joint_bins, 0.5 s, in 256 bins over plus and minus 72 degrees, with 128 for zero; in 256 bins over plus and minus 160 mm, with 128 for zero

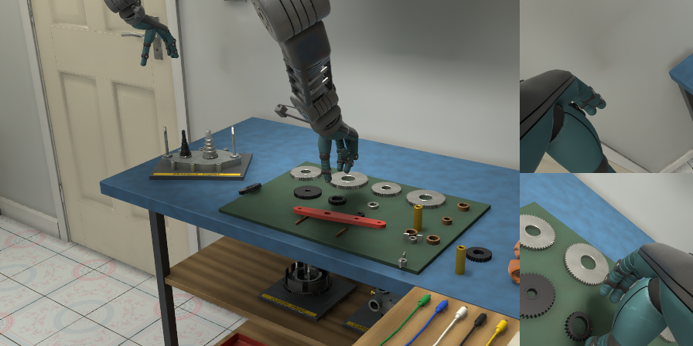R joints -22 63 -38 111 -10 -26 62, 293 -302 888, 1 -1 -100, 95 31 0, 49, tips 15 15 124, 24 79 125, 7 79 125, -10 40 66. L joints -9 104 -56 120 -26 -29 130, 299 491 1012, 1 0 -100, -99 -17 -1, 96, tips 15 12 123, 21 -106 124, 4 -106 125, -13 -107 122. Torso joints 602. Base. Camera -648 -1366 1473, 53 76 -38, 81 -59 -5

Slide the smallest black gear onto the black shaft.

129 122 128 119 126 133 127 131 128 128 128 128 128 128 128 128 128 128 128 128 128 128 128 128 128 128 128 255 128 128 128 128 128 128 128 128 128 128 128 128 128 128 128 128
